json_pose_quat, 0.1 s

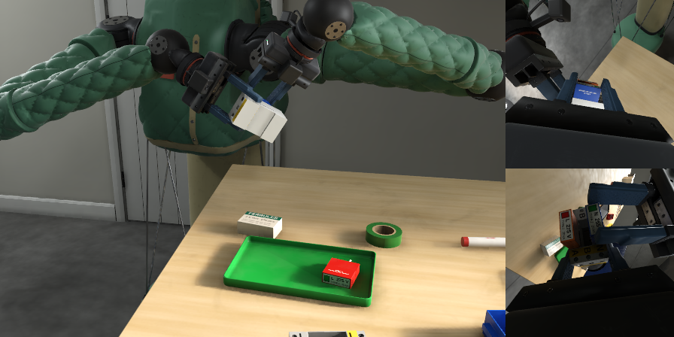R 535 373 199, 14 87 -46, -21 48 85, 54. L 472 372 217, -8 -66 -75, -58 64 -51, 44. Camera 1417 758 449, -86 -36 -35, -39 92 0
{"right": {"position": [0.535, 0.373, 0.199], "rotation": [0.113, -0.055, 0.854, 0.505], "gripper": 0.054}, "left": {"position": [0.472, 0.372, 0.217], "rotation": [0.141, 0.270, -0.895, 0.325], "gripper": 0.044}}

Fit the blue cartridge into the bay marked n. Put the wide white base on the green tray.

{"right": {"position": [0.535, 0.374, 0.198], "rotation": [0.115, -0.055, 0.854, 0.504], "gripper": 0.044}, "left": {"position": [0.472, 0.371, 0.217], "rotation": [0.137, 0.269, -0.896, 0.324], "gripper": 0.059}}
